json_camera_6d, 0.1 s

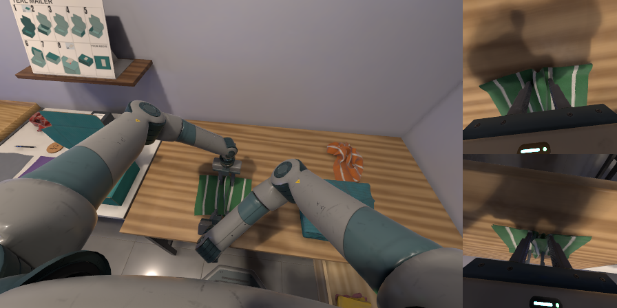R -45 274 837, 10 -9 99, -99 -12 9, 44. L -23 149 940, -2 67 74, 99 12 -8, 45. Base. Head 8 52. Camera 1649, 0 -61 -79
{"right": {"position": [-0.045, 0.274, 0.837], "rotation": [-0.106, 0.989, 0.104, -0.989, -0.115, 0.089], "gripper": 0.044}, "left": {"position": [-0.023, 0.149, 0.940], "rotation": [0.146, -0.731, 0.666, 0.989, 0.125, -0.081], "gripper": 0.045}, "base": [0.000, 0.000, 0.000], "head": [0.141, 0.908]}

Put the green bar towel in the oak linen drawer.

{"right": {"position": [-0.041, 0.275, 0.839], "rotation": [-0.106, 0.989, 0.103, -0.989, -0.115, 0.090], "gripper": 0.034}, "left": {"position": [-0.022, 0.150, 0.941], "rotation": [0.146, -0.731, 0.667, 0.989, 0.123, -0.082], "gripper": 0.035}, "base": [0.000, 0.000, 0.001], "head": [0.141, 0.908]}
